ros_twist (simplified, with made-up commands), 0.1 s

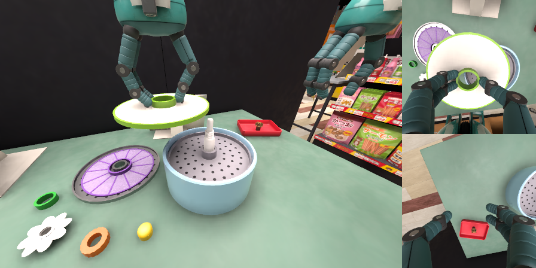R 417 -331 195, 0 0 -100, 0 100 0, 62, tips 0 -40 146, 12 39 147, -12 39 147. L 443 3 191, 0 0 -100, 1 -100 0, 36, tips 0 26 145, 12 -27 146, -12 -28 147. Base. Head -11 30. Camera 195 -17 250, 85 -16 -50, -19 -98 0

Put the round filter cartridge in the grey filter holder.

right_twist: {linear: {x: 0.000, y: 0.000, z: 0.000}, angular: {x: 0.00, y: 0.00, z: 0.00}}
right_gripper: {position: 0.063}
right_thumb: {thumb_x: 0.000, thumb_y: 0.000, thumb_z: 0.000}
right_index: {index_x: 0.000, index_y: 0.000, index_z: 0.000}
right_middle: {middle_x: 0.000, middle_y: 0.000, middle_z: 0.000}
left_twist: {linear: {x: -0.063, y: -0.208, z: -0.002}, angular: {x: 0.00, y: 0.00, z: 0.00}}
left_gripper: {position: 0.021}
left_thumb: {thumb_x: 0.000, thumb_y: 0.000, thumb_z: 0.000}
left_index: {index_x: 0.000, index_y: 0.000, index_z: 0.000}
left_middle: {middle_x: 0.000, middle_y: 0.000, middle_z: 0.000}
cmd_vel: {linear: {x: 0.000, y: 0.000}, angular: {z: 0.00}}
head: {pan: 0.00, tilt: 0.00}
